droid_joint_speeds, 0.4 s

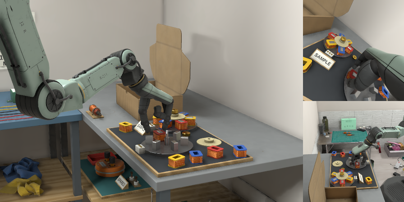R joints -13 13 91 -19 -72 32, 659 85 65, 0 0 -100, 95 -31 0, 25, tips 19 27 148, 19 87 150, 8 54 77, -13 51 69. Torso joints 724. Camera -393 -1033 550, 66 71 -25, 73 -68 0

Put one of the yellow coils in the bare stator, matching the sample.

[-0.34, 0.13, -0.11, 0.00, -0.02, 0.00, 0.78, 0.000, -0.002, 0.002, 0.000, 0.000, -0.003, 0.000, 0.000, 0.016, 0.000, -0.005, 0.018, 0.000]
